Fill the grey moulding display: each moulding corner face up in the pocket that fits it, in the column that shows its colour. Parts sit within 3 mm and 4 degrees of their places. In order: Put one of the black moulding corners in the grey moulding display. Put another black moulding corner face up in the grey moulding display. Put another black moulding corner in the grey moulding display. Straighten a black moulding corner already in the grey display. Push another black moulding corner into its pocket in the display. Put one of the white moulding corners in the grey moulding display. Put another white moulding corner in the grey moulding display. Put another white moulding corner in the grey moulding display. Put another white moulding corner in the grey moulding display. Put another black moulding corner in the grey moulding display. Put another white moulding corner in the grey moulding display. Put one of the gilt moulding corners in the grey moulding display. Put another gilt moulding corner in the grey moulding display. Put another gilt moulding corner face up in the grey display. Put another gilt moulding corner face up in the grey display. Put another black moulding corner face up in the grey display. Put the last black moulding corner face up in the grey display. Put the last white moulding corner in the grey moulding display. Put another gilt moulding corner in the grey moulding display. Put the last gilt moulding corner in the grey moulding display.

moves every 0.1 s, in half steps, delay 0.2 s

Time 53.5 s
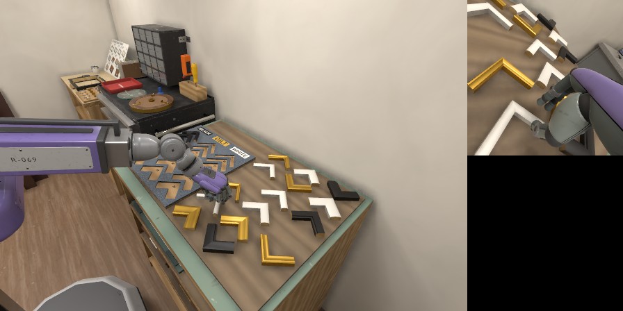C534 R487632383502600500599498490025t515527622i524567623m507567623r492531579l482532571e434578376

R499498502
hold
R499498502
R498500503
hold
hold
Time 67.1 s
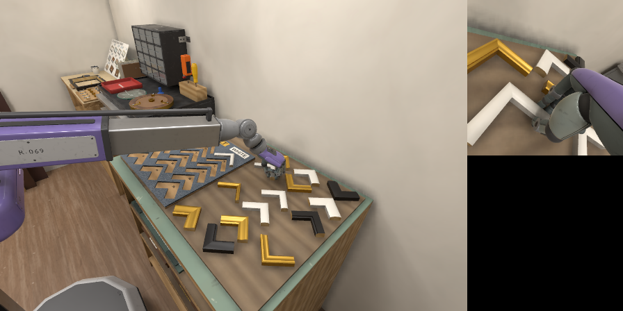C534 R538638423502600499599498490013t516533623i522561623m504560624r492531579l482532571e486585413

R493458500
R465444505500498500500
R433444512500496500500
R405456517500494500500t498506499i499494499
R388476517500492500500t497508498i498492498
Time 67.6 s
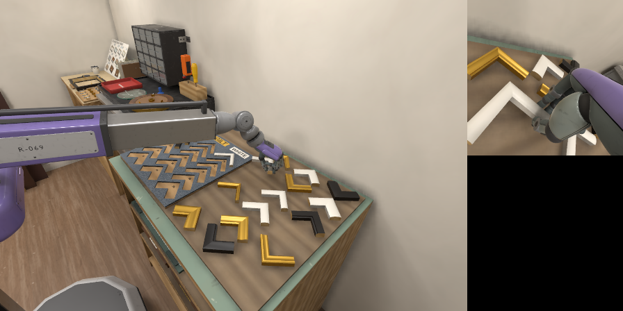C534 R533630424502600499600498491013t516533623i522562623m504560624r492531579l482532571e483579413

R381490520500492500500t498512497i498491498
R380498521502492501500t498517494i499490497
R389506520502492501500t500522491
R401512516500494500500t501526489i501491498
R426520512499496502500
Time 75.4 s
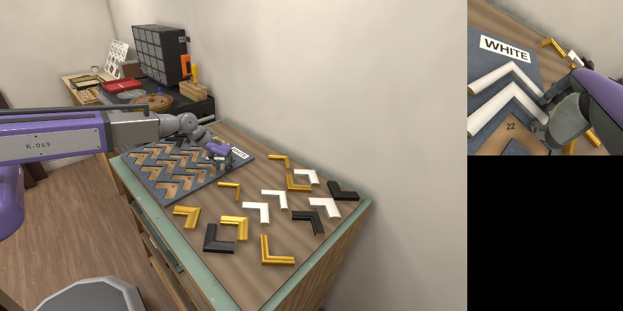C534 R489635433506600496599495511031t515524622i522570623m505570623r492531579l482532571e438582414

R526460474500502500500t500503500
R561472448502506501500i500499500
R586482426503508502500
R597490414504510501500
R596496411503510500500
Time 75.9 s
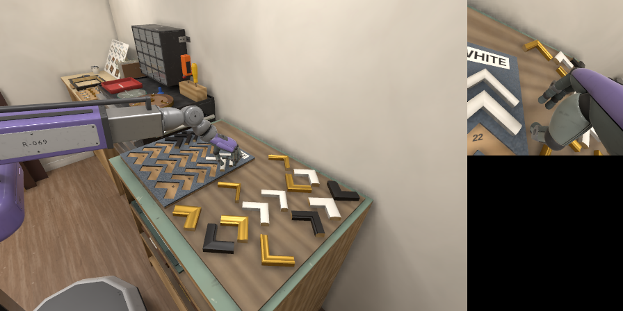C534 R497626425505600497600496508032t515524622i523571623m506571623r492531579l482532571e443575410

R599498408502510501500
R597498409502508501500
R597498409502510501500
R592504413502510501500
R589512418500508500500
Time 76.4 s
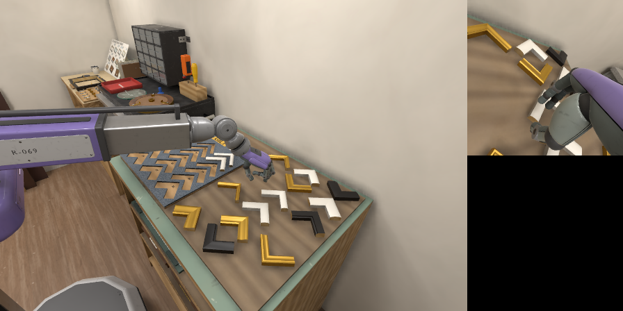C534 R524626401502600499600498499032t515524622i523571623m506571623r492531579l482532571e469574392

R568522438501506498500
R542530461501504498500
R517524483
R502510494
hold
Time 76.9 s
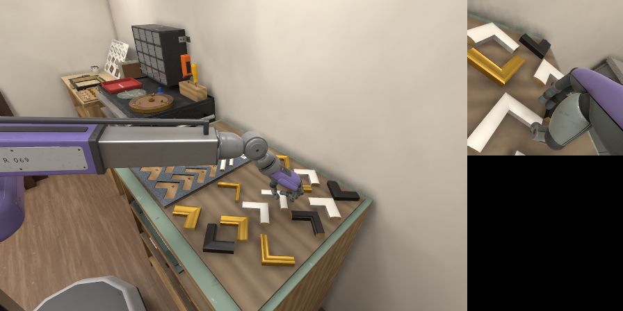C534 R542631385501600500600499494032t515524622i523571623m506571623r492531579l482532571e488578378

hold
hold
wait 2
R499496502
hold
hold
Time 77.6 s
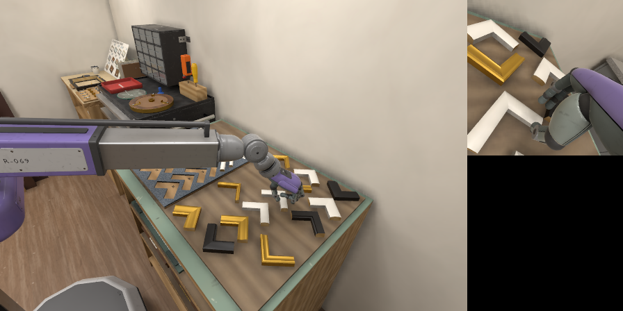C534 R542632385502600500600498494032t515524622i523571623m506571623r492531579l482532571e489579378

R498508499
R498520499
R498524499
R497522498
R497518498
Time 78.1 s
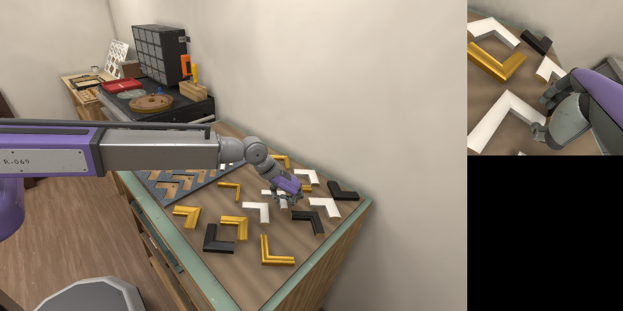C534 R542635385502600500600498494032t515524622i523571623m506571623r492531579l482532571e489581378

R498510499
R500504500
hold
hold
hold
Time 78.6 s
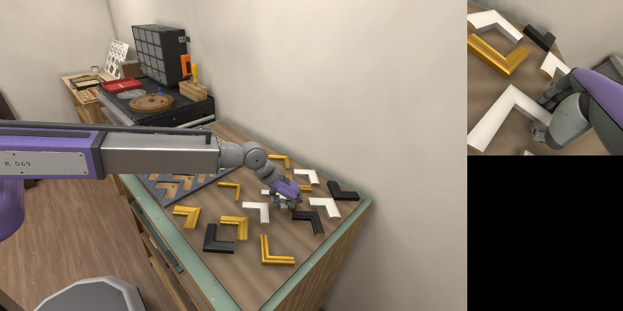C534 R542638385502600500600498494032t515524622i523571623m506571623r492531579l482532571e489585378

Rt501511501i498494500m497493501
hold
Ri498494500m498492500
Rt500505499i499494499m500492498
Rt501508497m501489497
Rt501511496i500494499
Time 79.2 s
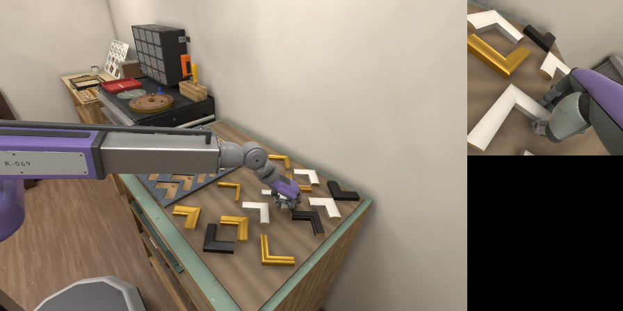C534 R542638385502600500600498494019t516531623i521566623m503565624r492531579l482532571e489585378

Rt501514495i500494499
Rt500517494
Rt500519494i500494499
hold
hold
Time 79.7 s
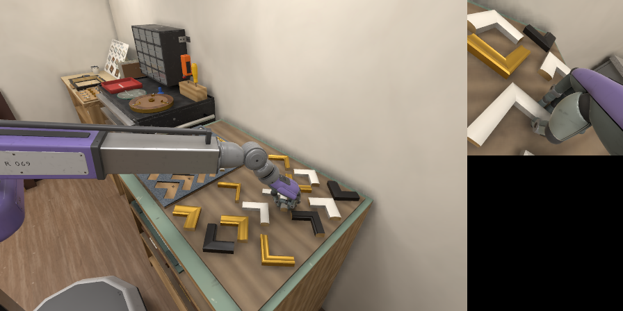C534 R542638385502600500600498494017t517531623i521564623m504563624r492531579l482532571e489585378

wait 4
R498500499
hold
hold
R498480499
R494460501
R471444517
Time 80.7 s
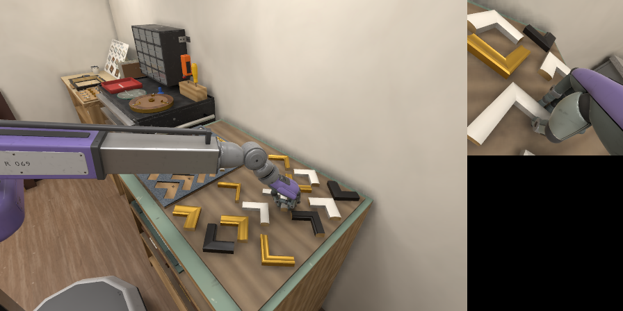C534 R542638385502600500600498494017t517532623i522565623m504563624r492531579l482532571e489585378

R444444534
R420456549500496500500
R404476560
R398488563500496500500
R397496564500496500500
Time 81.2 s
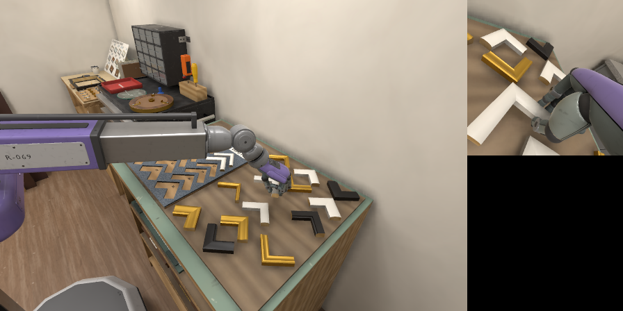C534 R532627392502600500600498495017t517532623i522565623m504563625r492531579l482532571e478575383

R397500564502496501500
R399500564502496501500
R397500564502494501500
R399502564
R406506558500496503500
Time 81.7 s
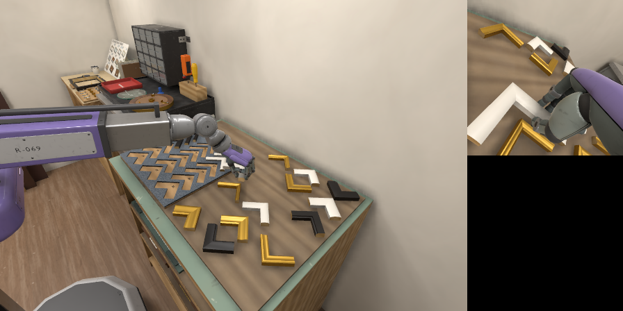C534 R504625409503600500600497498017t517532623i522565623m504563625r492531579l482532571e452574396

R417512552500496503500
R440518536
R463522521500498500500
R484516509
R496506502
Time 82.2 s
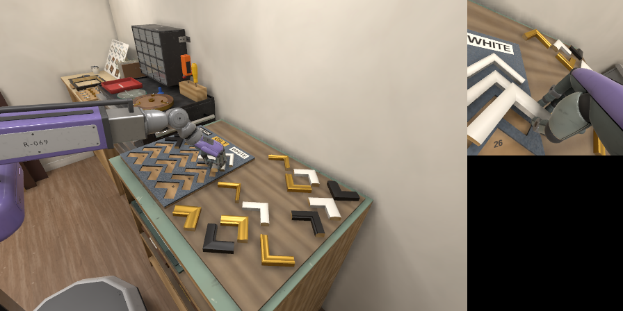C534 R481628424502600500600498502017t517532623i522565623m504563625r492531579l482532571e431575406

R500498500502500501500
hold
R500500497
R500508497501500498500
R501516498
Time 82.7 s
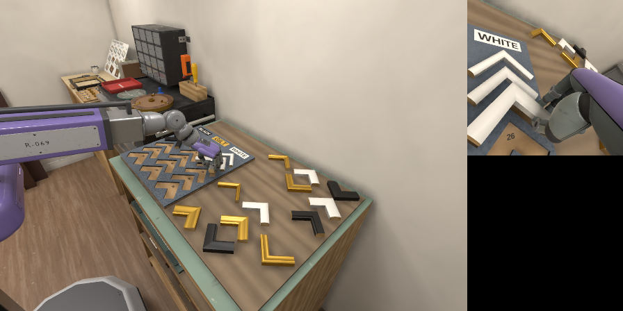C534 R479630425502600501600498502017t517532623i522565623m504563625r492531579l482532571e429577407

R500518500501500498500
R498516499
R498510499
R500506497
R500504497
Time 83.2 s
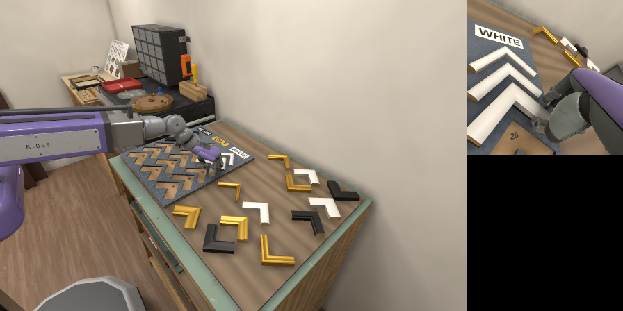C534 R479634425503600501600497502017t517532623i522565623m504563625r492531579l482532571e429581407

hold
hold
Rt498502499i500495499m500493498
R500500500t499501500i500498500m500498500
Rt500501500i500501500m500501500
R498502499t500501500
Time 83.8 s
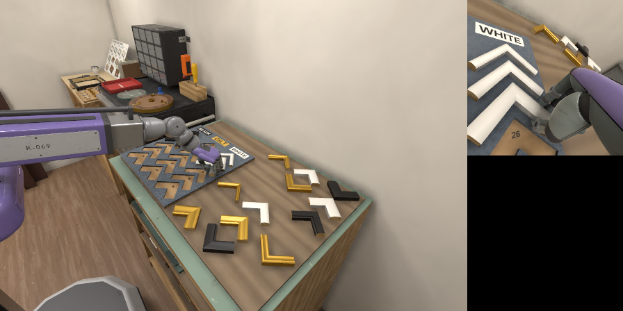C534 R479635425503600501600497502017t517532623i522565623m504563625r492531579l482532571e429582407

Rt501500500i500501500
Rt500499500i500501500m500501500
Rt500496500i499504500m500503499
Rt500492499i500507499m500506498
Rt499492499i501504499m502504498
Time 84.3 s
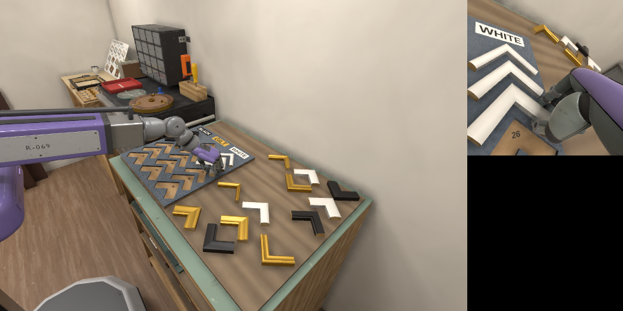C534 R479635425503600501600497502020t517531623i522567623m504566625r492531579l482532571e429582407

Ri502500499m502501499
R500496497t498494500m502500500
R500486497t498493500i501502500m501503500
R501474496t499497500i501502500
R499462494t500501500m500502500
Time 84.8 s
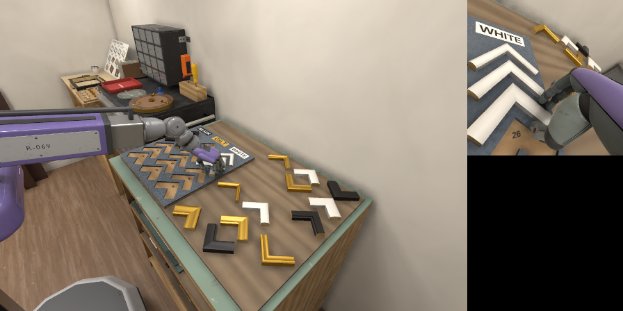C534 R479635425503600501600497502032t516524622i523571623m506570623r492531579l482532571e429582407

R508458486
R535466456500502500500
R563478427500504500500
R579488408500504500500
R585492399500504500500
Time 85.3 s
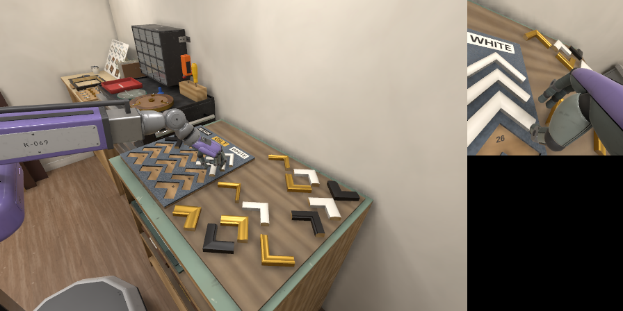C534 R482627421503600501600497501036t515522622i524573623m506573623r492531579l482532571e431575403

R585496396499506502500
R584498398
R584500398498506499500
R583502399498506499500
R578508406
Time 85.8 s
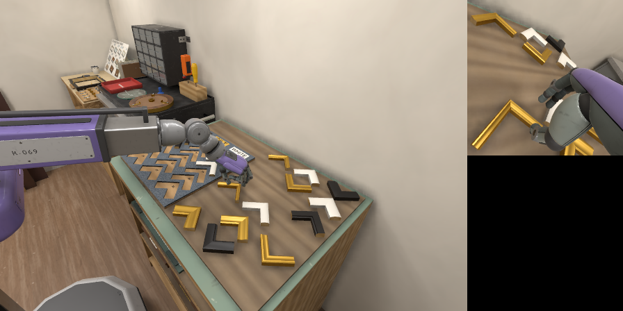C534 R504625395502600501600498498035t515522622i524573623m506573623r492531579l482532571e452573384

R567518418498504499500
R545528443
R525530468498502499500
R509516487
R500504497
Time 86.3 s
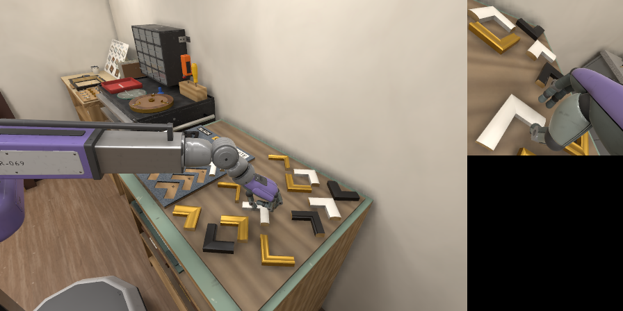C534 R523629372501600500600499494035t515522622i524573623m506573623r492531579l482532571e470577367

hold
hold
hold
R500510500
R500520500
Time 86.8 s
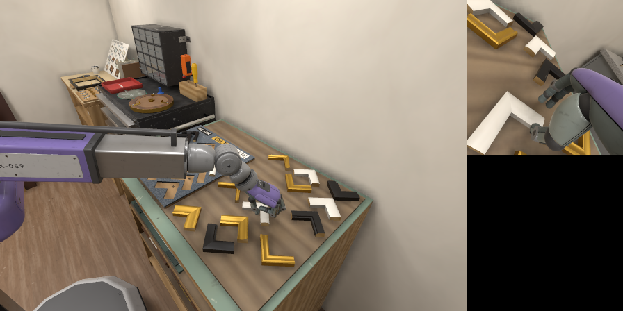C534 R525632371502600500600498494035t515522622i524573623m506573623r492531579l482532571e471579365

R500524500
R499520502
R497516500
R498512499
hold
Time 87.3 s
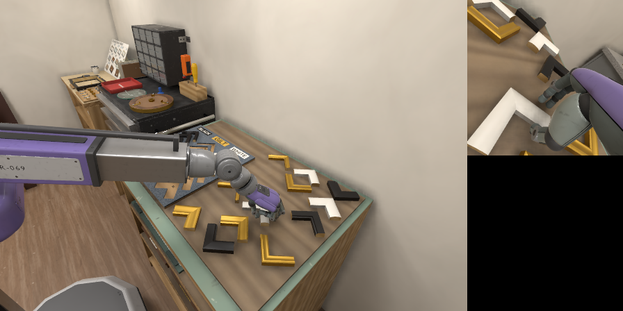C534 R525637371502600500600498494035t515522622i524573623m506573623r492531579l482532571e471583366

hold
hold
Rt501511500i498494500m498493500
hold
Ri498494500m498492500
Rt501506500i499494500m499492500
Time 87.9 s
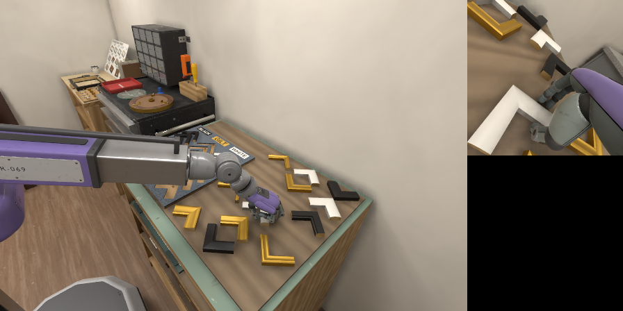C534 R525638371502600500600498494032t515525622i523571623m505571623r492531579l482532571e471584366

Rt501509499i499494499
Rt501513498i499494499m500491498
Rt502517496i499494499m501490497
Rt502520494
Rt502519494
